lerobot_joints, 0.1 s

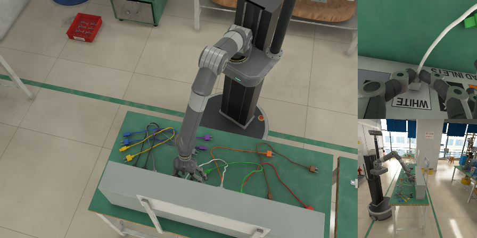R joints -14 53 -3 95 -136 -18 37, 708 171 863, 30 20 -93, -55 83 0, 3, tips 0 -15 175, 30 106 171, 0 11 178, -30 107 171. Torso joints 842. Base. Camera 1091 555 2471, -35 -35 -87, -64 77 -5
{"j1.pos": -13.8, "j2.pos": 52.9, "j3.pos": -3.0, "j4.pos": 94.6, "j5.pos": -135.9, "j6.pos": -18.3, "j7.pos": 36.7, "grip.pos": 2, "thumb_x.pos": 0.0, "thumb_y.pos": -14.7, "thumb_z.pos": 174.9, "index_x.pos": 30.3, "index_y.pos": 105.6, "index_z.pos": 170.8, "middle_x.pos": 0.0, "middle_y.pos": 11.4, "middle_z.pos": 177.6, "ring_x.pos": -30.3, "ring_y.pos": 106.5, "ring_z.pos": 170.5, "t1.pos": 842.2, "forward.pos": 0.0, "left.pos": 0.0, "turn_left.pos": 0.0}

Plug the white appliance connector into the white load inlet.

{"j1.pos": -15.0, "j2.pos": 54.4, "j3.pos": -4.2, "j4.pos": 91.4, "j5.pos": -135.6, "j6.pos": -19.9, "j7.pos": 38.5, "grip.pos": 0, "thumb_x.pos": 0.0, "thumb_y.pos": 20.7, "thumb_z.pos": 154.2, "index_x.pos": 30.3, "index_y.pos": 97.6, "index_z.pos": 174.8, "middle_x.pos": 0.0, "middle_y.pos": -40.8, "middle_z.pos": 139.7, "ring_x.pos": -30.3, "ring_y.pos": 99.5, "ring_z.pos": 174.5, "t1.pos": 842.1, "forward.pos": -0.1, "left.pos": 0.0, "turn_left.pos": 0.0}
